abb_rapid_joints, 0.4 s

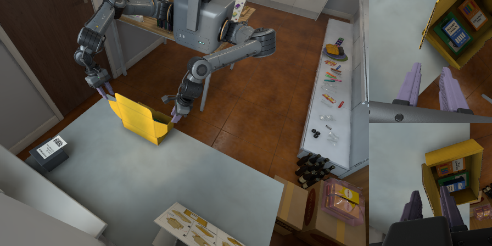R joints 111 17 -124 53 -66 48 -132, 652 -174 1004, -2 32 -95, -99 10 5, 30. L joints 119 34 -123 85 -57 31 -87, 599 187 1005, 10 -30 -95, -81 -57 9, 30. Torso joints 346. Base. Camera 1099 476 1705, -56 -26 -79, -49 87 6
T_ROB_R: MoveAbsJ [110.9,17.4,-124.1,53.4,-66.3,47.8,-132.0], vmax, fine, tool0;
T_ROB_R: g_MoveTo 30.3;
T_ROB_L: MoveAbsJ [118.6,33.6,-122.6,84.8,-56.8,30.8,-87.4], vmax, fine, tool0;
T_ROB_L: g_MoveTo 30.1;
Set_torso [346.3];
Set_base [0.0,0.0,0.0];

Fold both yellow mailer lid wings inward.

T_ROB_R: MoveAbsJ [110.9,13.1,-128.4,48.3,-65.0,52.3,-137.4], vmax, fine, tool0;
T_ROB_L: MoveAbsJ [116.7,23.2,-125.0,72.4,-55.2,35.2,-96.9], vmax, fine, tool0;
Set_base [-0.1,0.0,0.0];
